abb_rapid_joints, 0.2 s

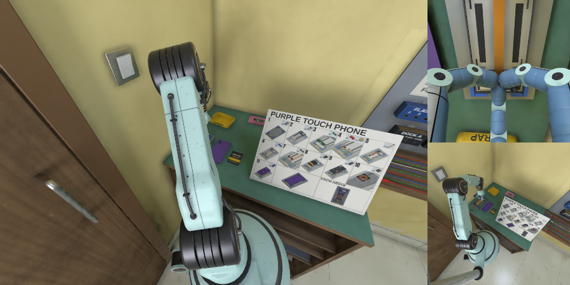R joints 94 36 93 15 57 -40, -43 -530 41, 3 5 -100, 46 -89 -3, 2, tips 0 -9 133, 8 5 133, -7 4 133. Torso joints 143. Base. Head -97 43. Camera -26 128 599, -9 -73 -68, -99 13 0
MoveAbsJ [93.5,35.6,92.6,15.5,56.7,-40.3], vmax, fine, tool0;
g_MoveTo 1.9;
Set_thumb [0.0,-9.1,132.9];
Set_index [8.3,4.5,132.8];
Set_middle [-7.2,4.1,132.7];
Set_torso [142.8];
Set_base [0.0,0.0,0.0];
Set_head [-97.3,42.9];

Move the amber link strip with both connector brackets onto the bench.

MoveAbsJ [95.4,36.8,90.6,15.1,57.9,-41.7], vmax, fine, tool0;
g_MoveTo 0.0;
Set_thumb [0.0,-8.1,132.0];
Set_index [6.1,3.4,131.1];
Set_middle [-5.2,3.0,130.9];
Set_base [-0.1,0.2,0.0];
